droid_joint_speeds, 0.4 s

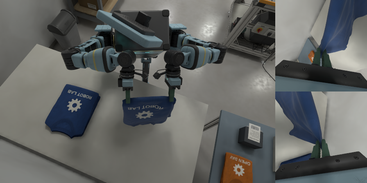R joints 151 28 -82 98 -100 95 -20, 564 -107 406, 67 -2 -74, 74 0 67, 7. L joints 152 28 -83 98 -98 93 -21, 566 112 404, 66 0 -75, -75 -1 -66, 7. Torso joints 364. Base. Camera 866 -108 1159, -42 6 -91, 7 100 4

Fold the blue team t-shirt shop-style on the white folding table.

[0.00, -0.03, 0.00, -0.02, 0.00, 0.00, 0.00, 0.95, -0.01, 0.02, 0.00, 0.01, 0.00, -0.01, -0.01, 0.94, 0.000, -0.062, -0.127, -0.389]
